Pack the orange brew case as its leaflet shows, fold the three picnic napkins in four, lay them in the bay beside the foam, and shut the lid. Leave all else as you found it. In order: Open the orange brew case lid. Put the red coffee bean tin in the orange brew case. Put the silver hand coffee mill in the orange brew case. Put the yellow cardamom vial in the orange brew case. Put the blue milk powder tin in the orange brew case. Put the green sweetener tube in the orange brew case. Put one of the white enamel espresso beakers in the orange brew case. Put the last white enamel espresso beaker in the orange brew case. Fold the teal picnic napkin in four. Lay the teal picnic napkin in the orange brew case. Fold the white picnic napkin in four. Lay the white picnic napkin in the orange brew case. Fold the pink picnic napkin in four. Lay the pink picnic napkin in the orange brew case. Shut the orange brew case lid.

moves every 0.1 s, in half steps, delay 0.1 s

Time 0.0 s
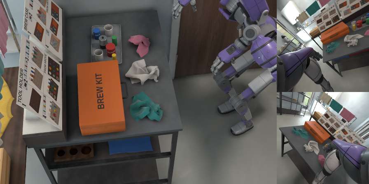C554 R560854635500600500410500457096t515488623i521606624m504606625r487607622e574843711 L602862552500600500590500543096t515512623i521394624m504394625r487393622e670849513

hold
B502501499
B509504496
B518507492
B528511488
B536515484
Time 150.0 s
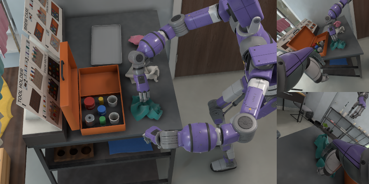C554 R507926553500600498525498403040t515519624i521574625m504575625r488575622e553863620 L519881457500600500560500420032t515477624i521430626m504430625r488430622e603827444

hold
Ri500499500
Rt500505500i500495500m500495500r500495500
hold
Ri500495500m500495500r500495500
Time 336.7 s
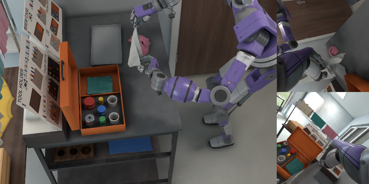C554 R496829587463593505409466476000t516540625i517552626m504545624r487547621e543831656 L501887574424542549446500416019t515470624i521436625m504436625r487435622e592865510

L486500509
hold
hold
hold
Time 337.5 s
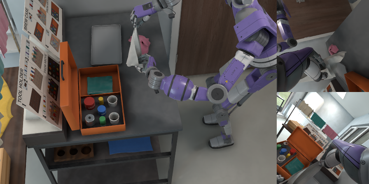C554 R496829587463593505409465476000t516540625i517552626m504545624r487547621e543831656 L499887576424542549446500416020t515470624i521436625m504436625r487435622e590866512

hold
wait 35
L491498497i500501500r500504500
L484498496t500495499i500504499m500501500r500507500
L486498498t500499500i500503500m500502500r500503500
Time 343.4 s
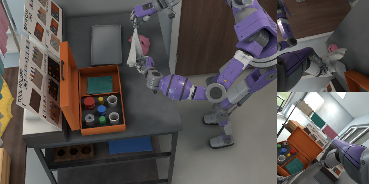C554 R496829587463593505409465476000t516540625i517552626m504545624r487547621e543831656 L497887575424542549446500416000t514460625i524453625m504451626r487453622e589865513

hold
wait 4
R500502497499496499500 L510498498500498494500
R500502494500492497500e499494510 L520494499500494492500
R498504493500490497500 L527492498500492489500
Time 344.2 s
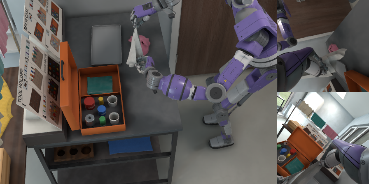C554 R496829587464593504409466475000t516540625i517552626m504545624r487547621e543830657 L498887575424544548447501415000t514460625i524453625m504451626r487453622e590865511

R498502493499488499500 L531490499501494487500
R497504492497486497500 L535490497501494484500
R494502492499484499500 L541492497499492483500
R493502490500482497500 L545492499501490482500e529480467
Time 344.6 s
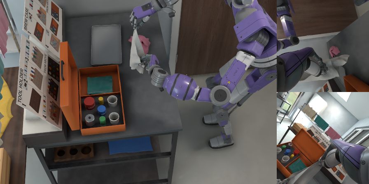C554 R496830585465594500411467467000t516540625i517552626m504545624r487547621e543831658 L505885575427551544452506413000t514460625i524453625m504451626r487453622e595863506

R493502488498480496500 L550488500501490482500
R491506486498480496500 L551484498501490482500
R488510486498480496500 L555482500501490479500
R485514486498480496500 L557480501501490479500
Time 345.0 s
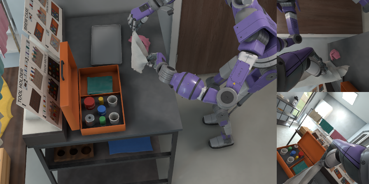C554 R494831582468595495416469455000t516540625i517552626m504545624r487547621e543832659 L516883574431561539460512409000t514459625i524453625m504451626r487453622e602858499

R487518485497480497500 L558474502501490479500
R485522484497478497500 L561468502501490479500
R487526482498478496500 L560466504502490477500
R489530482498478496500 L558462502502488477500
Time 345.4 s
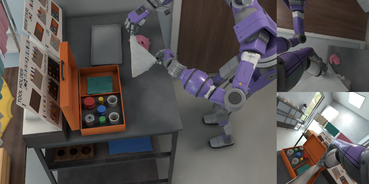C554 R491835579472595489423471443000t516540625i517552626m504545624r487547621e543835659 L528878574438571534470518406000t514459625i524453625m504451626r487453622e608851493

R494532480497478497500 L554460504501488476500e521456478
R497534480497478497500 L550458503499490477500
R501534482500480497500 L544458503501490479500
R505536483500480497500 L540458502501490479500
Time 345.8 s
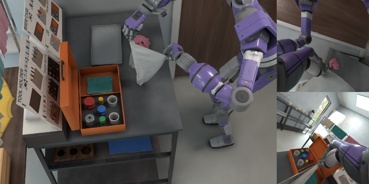C554 R490841575476596484432472432000t516540625i517552626m504545624r487547621e544838659 L539870575447580529481522404000t514459625i524453625m504451626r487453622e612843489

R508532483498480496500 L534458502501488479500
R511528485498480496500 L530464500501490479500
R512526487497482497500 L527468501502490480500
R512524487497482497500 L523470499501492482500
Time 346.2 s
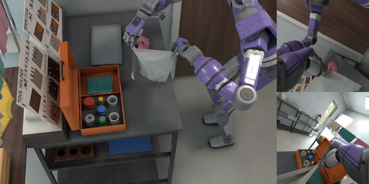C554 R493848571481596481442473423000t516540625i517552626m504545624r487547621e545842659 L547862575458587526492525403000t514459625i524453625m504451626r487453622e613838488

R514520488500484497500e500506503 L520474499499492483500
R512518490500484497500e499500504 L518476501501492484500
R511516491499486499500e499498507 L520480499501492484500
R508512491499488499500 L518482498501494487500
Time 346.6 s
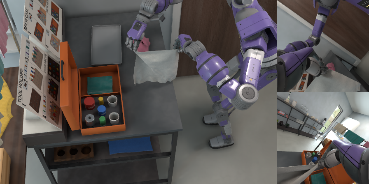C554 R495852569486597478450474417000t516540625i517552626m504545624r487547621e545843659 L551857575467591524501526403000t514459625i524453625m504451626r487453622e613836487

R505512494500490497500 L516486498500494489500
R501508496500494497500 L508492500
hold
hold
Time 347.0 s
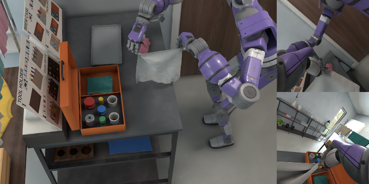C554 R497854567488597477455474414000t516540625i517552626m504545624r487547621e545843659 L554854574472593523506525403000t514459625i524453625m504451626r487453622e613835487

hold
hold
R500500500
hold
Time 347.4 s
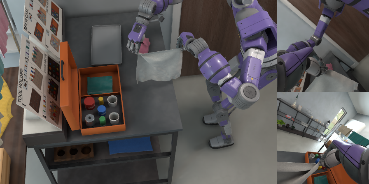C554 R497854567488597477455474415000t516540625i517552626m504545624r487547621e545843659 L554854574472593523506525403000t514459625i524453625m504451626r487453622e613835487

hold
hold
hold
hold
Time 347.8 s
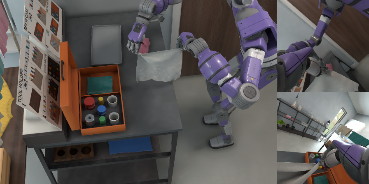C554 R497854567488597477455474415000t516540625i517552626m504545624r487547621e545843659 L554854574472593523506525403000t514459625i524453625m504451626r487453622e613835487

hold
hold
hold
hold
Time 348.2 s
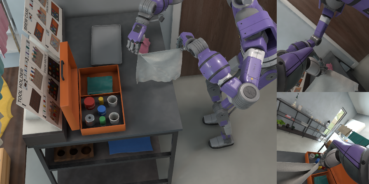C554 R497854567488597477455474415000t516540625i517552626m504545624r487547621e545843659 L554854574472593523506525403000t514459625i524453625m504451626r487453622e613835487

hold
hold
hold
hold
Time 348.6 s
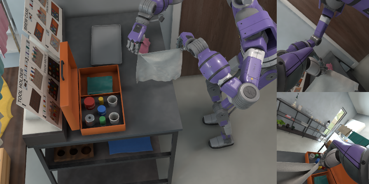C554 R497854567488597477455474415000t516540625i517552626m504545624r487547621e545843659 L554854574472593523506525403000t514459625i524453625m504451626r487453622e613835487

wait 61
R501504490500486503500 L503502491499500499500
R501508482500470506500 L504506481496498499500
R501510476500464506500 L503508476493498499500
R501510476500464506500 L503508476493498499500
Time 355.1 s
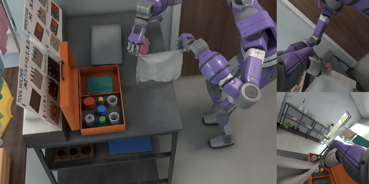C554 R497855564490596475470473408000t516540625i517552626m504545624r487547621e545843656 L554855571472594520507523403000t514459625i524453625m504451626r487453622e615834486

R501512476500462508500 L503508476494498500500
R501512476500464508500 L505510477494498500500
R499512477502464507500 L505510477494498500500
R499510477502464504500 L504508479494498497500
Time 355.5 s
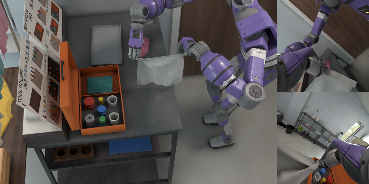C554 R497858559492596473497473404000t516540625i517552626m504545624r487547621e545841647 L555857566472595516508519402000t514459625i524453625m504451626r487452622e619832485

R498514487502464504500 L501510487496500499500
R499518499503464503500e500464456 L500516500
R496520507504464501500e503450453 L500518508
R495516511504466501500e507442446 L499518513
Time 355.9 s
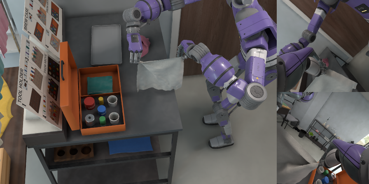C554 R497862558498596474525475407000t516541625i517552626m504545624r487547621e546834638 L555861566473595514508517402000t514459625i524453625m504451626r487452622e620833485

R494514530504478501500e501466484 L498516531
R492510553506492503500e490496537 L496512551
R489510567509500503500e487510564 L492508567
R490512570507502501500e489514564 L491510571e437524523
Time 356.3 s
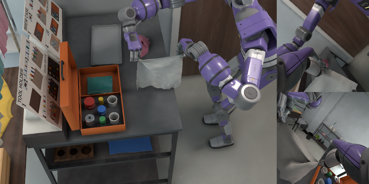C554 R496863567499597477531478408000t517541625i517552626m504545624r487547621e545831641 L554863574473595514508517402000t514459625i524453625m504451626r487452622e611837488

R491514571507502501500 L492512572
R491516571506500503500 L494514571
R491520574506500503500 L494516574
R490518573504502501500 L494518574
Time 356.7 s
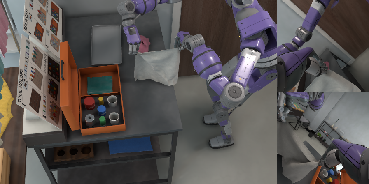C554 R494867581497598480532482407000t517541625i517552626m504545624r487547621e544835654 L552866588473595514508517402000t514459625i524453625m504451626r487452622e598843495

R489522567506504500500 L494520568
R491528560506504500500 L493524560
R492530555506506500500 L495528555
R493530554506506503500 L495530555
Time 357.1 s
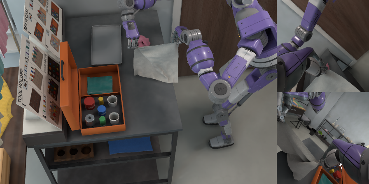C554 R493872594496599484529485405000t517541625i517552626m504545624r487547621e544838663 L550871601473595514508517402000t514459625i524453625m504451626r487452622e587849504

R493532551506506503500 L496532551
R494536544504508501500 L497534547
R494538541506508500500 L497536541
R494538538506508500500 L497536538
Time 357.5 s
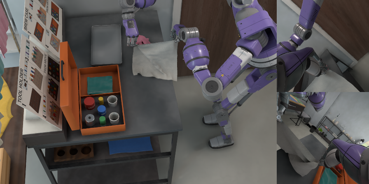C554 R492879603495599487525489404000t517541625i517552626m504545624r487547621e546842670 L549878610473595514508517402000t514459625i524453625m504451626r487452622e582854511

R494538533504508501500 L498538534
R497540524504510501500 L499538527e496520519
R496542521504510501500 L499540521e499520516
R496542519506508503500 L498540520e502522516
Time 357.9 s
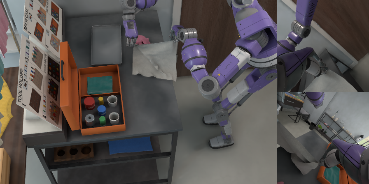C554 R491886609493599490519491402000t517541625i517552626m504545624r487547621e548846674 L548886616473595514508517402000t514459625i524453625m504451626r487452622e581859516

R499548516507510501500 L501546517e506526514
R499546510507510501500 L500548514e510524510
R500536506 L502534507
R499510501501502501500 L500512503
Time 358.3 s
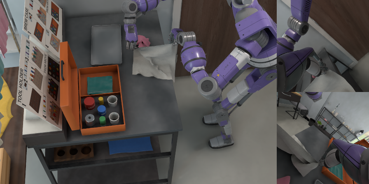C554 R490895611492600495514496401000t517541625i517552626m504544624r487547621e550849676 L548895618473595514508517402000t514459625i524453625m504451626r487452622e583863518

hold
hold
hold
hold
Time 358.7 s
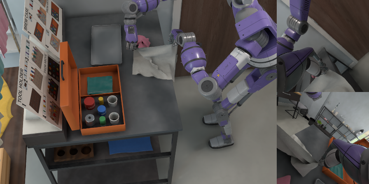C554 R490895611492600495513496401000t517541625i517552626m504544624r487547621e550849676 L548895619473595514508517402000t514459624i524453625m504451626r487452622e583864518

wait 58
R501478484 L504478484
R505454469 L507454469
R507440457 L509440459
R507440457 L509440459
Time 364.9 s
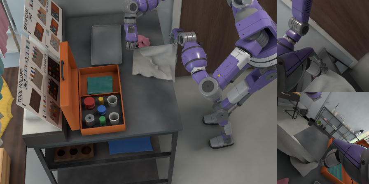C554 R491890608492600495513496401000t517541625i517552626m504544624r487547621e548846674 L549889615473595514508517402000t514459624i524453625m504451626r487452622e583859513

R508436453 L508434453
R511432444e484462474 L512432446
R512428440 L514430442
R514430439 L514430442
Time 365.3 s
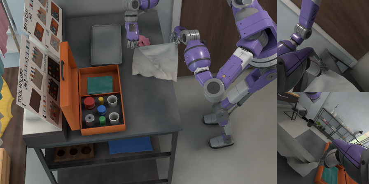C554 R493876597492600495513496401000t517541625i517552626m504544624r487547621e545840669 L551875604473595514508517402000t514459624i524453625m504451626r487452622e587849504

R512442440 L512442443
R511454439 L512454440
R512460440 L512462440
R512462440 L514462442
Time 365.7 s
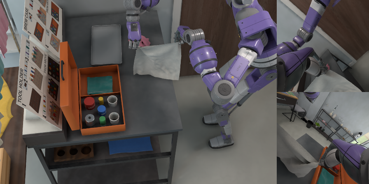C554 R496865585492600495513496401000t517541625i517552626m504544624r487547621e543834660 L554864592473595514508517402000t514458624i524453625m504451626r487452622e596841495

R508476447 L511474447
R506488453 L507486454i496511495
R503496459 L503494459
R503496462 L503494462
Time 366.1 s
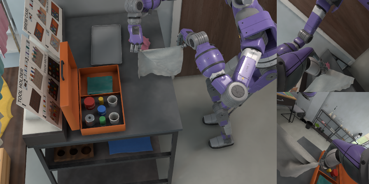C554 R498861574492600495513496401000t517541625i517552626m504544624r487547621e543831651 L556859582473595514508517402000t513457624i525456624m504450626r487452622e606837490

R503496476 L505496474i495507497
R502498489
Li496508496
Li499511495
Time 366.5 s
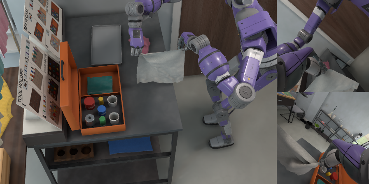C554 R499860570492600495513496401000t517541625i517552626m504544624r487547621e543830648 L556858577473595514508517402000t511456624i519454624m504448627r487452622e609836488

hold
hold
L500500500i499506497
Li499504498
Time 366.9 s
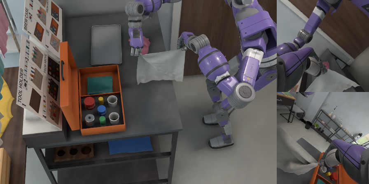C554 R498860570492600495513496401000t517541625i517552626m504544624r487547621e543830649 L556858577473595514508517402000t509456623i520460622m504448627r487452622e609836488

hold
hold
hold
hold
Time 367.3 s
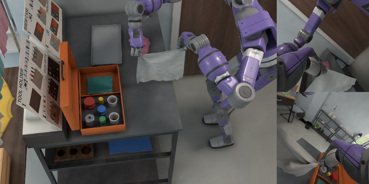C554 R498860570492600495513496401000t517541625i517552626m504544624r487547621e543830649 L556858577473595514508517402000t509456623i520460621m504447627r487452622e609836488

hold
hold
hold
hold
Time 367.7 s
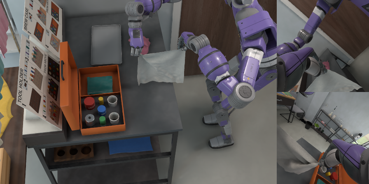C554 R498860570492600495513496401000t517541625i517552626m504544624r487547621e543830649 L556858577473595514508517402000t509456623i520460621m504447627r487452622e609836488

hold
hold
hold
hold
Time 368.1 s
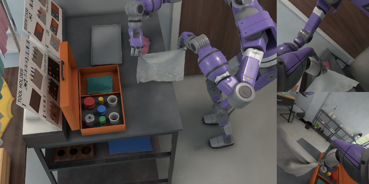C554 R498860570492600495513496401000t517541625i517552626m504544624r487547621e543830649 L556858577473595514508517402000t509456623i520460621m504447627r487452622e609836488

hold
hold
hold
hold
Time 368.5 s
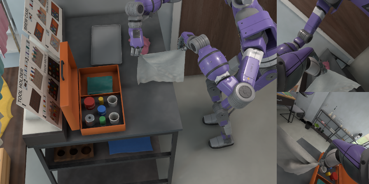C554 R498860570492600495513496401000t517541625i517552626m504544624r487547621e543830649 L556858577473595514508517402000t509456623i520460621m504447627r487452622e609836488

hold
hold
hold
hold
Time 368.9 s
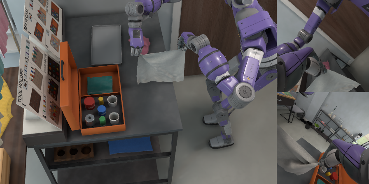C554 R498860570492600495513496401000t517541625i517552626m504544624r487547621e543830649 L556858577473595514508517402000t509456623i520460621m504447627r487452622e609836488

hold
hold
hold
R495530509 L496516510
R491558522 L492532520
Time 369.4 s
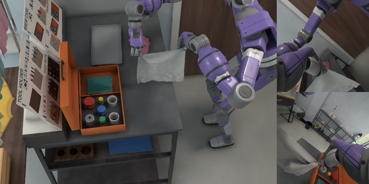C554 R498860570492600495513496401000t517541625i517552626m504544624r487547621e544831649 L556859577473595514508517402000t509456623i520460621m504447627r487452622e608836489

R490558534e501528531 L491536533e474518514
R492536544 L493530543
R493524554 L495524553
R493526560 L495524561
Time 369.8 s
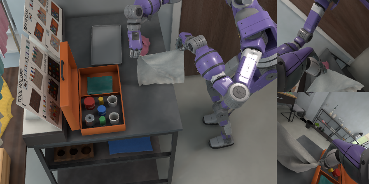C554 R497871578492600495513496401000t517541625i517552626m504544624r487547621e544837657 L554865585473595514508517402000t509456623i520460621m504447627r487452622e601841493

R491530563 L494530565
R490542570 L492540570
R491548568 L494550568
R492550561 L494552562
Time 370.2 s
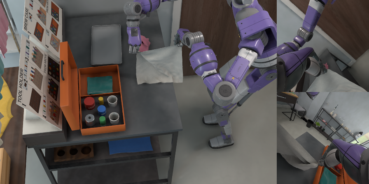C554 R495878591492600495513496401000t517541625i517552626m504544624r487547621e546842667 L552872598473595514508517402000t509456623i520460621m504447627r487452622e590849502

R492556555 L493556557
R493558548 L495558550
R494558547e511520527 L496558545
R494556544 L496556543
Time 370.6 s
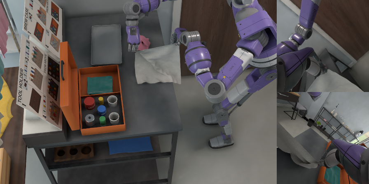C554 R493889602492600495513496401000t517541625i517552626m504544624r487547621e549848673 L551884609473595514508517402000t509456623i520460621m504447627r487452622e585858511

R496552537 L497552538
R495548528 L498548531
R496528516 L499530518
hold
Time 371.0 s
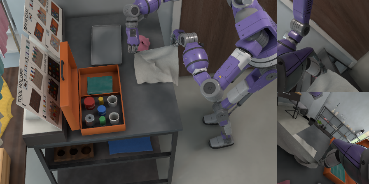C554 R492900609492600495513496401000t517541625i517552626m504544624r487547621e550852676 L550894617473595514508517402000t509456623i520460621m504447627r487452622e585864516

hold
R500500500
hold
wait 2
R503502473504500501500 L505504472504500501500
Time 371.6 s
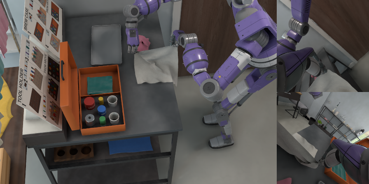C554 R492900610492600495513496401000t517541625i517552626m504544624r487547621e550851676 L550895617473595514508517402000t509456623i520460621m504447627r487452622e585865516

R508506447507500501500 L508508445510502501500e545480441
R509510432507500501500 L509514429510502501500
R508516436507500501500 L508518433510502501500
R507520440507500501500 L508524436510502501500
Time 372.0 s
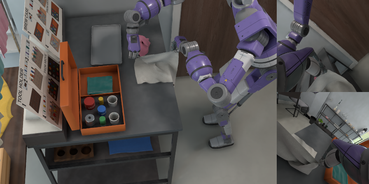C554 R494902598492600500513501401000t517541625i517552626m504544624r487547621e549852667 L552897605472594521507523403000t509456623i520460621m504447628r487452622e595860504

R508522442506500503500 L506530438510502501500
R508526442506500503500 L506532438508502500500
R508528445506500503500 L508536439508502500500
R508532445506500500500 L508540442507502501500
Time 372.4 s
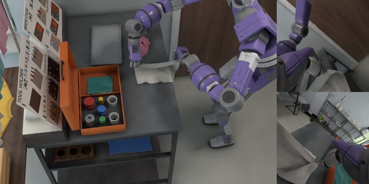C554 R496907586491599504513505401000t517541625i517552626m504544624r487547621e548852656 L553904592472592528505530405000t509456623i520461621m504447628r487452622e607855495

R507534449506500500500 L507540449507502501500
R506534459506500503500 L506542459507504501500
R503536473506500503500 L503544470507502501500
R502536489504500501500 L502544486507502501500
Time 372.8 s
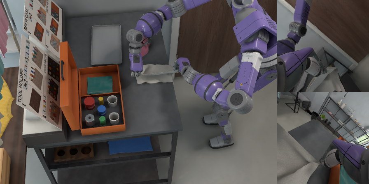C554 R497914578490599508513510401000t517541625i517552626m504544624r487547621e550853645 L554912584472590533503535406000t509456623i520462621m504447628r487452622e614855493

R501536496504500501500 L501544496507502501500
R501536499504500501500 L501544499507502501500
R501534499504500501500 L499540499504502501500
R501530499e504498479 L501536499504502501500
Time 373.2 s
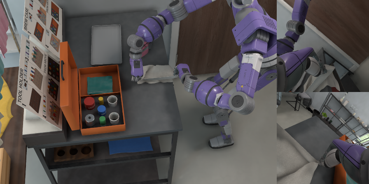C554 R497922577490599511513513402000t517541625i517552626m504544624r487547621e551855640 L555921583472588537502540408000t509456623i520462621m504447628r487453622e616862496

R500524500503500500500e502494480 L500528500
Re502494486 L500518500503500500500
hold
hold
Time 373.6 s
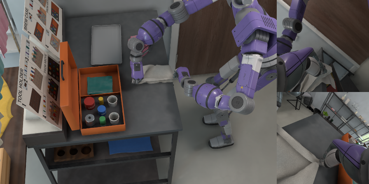C554 R497925577490599512513514402000t517541625i517552626m504544624r487547621e552854637 L554925583472587539501541409000t509456623i520462621m504447628r487453622e617865497

hold
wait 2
R497502500
hold
R499500499
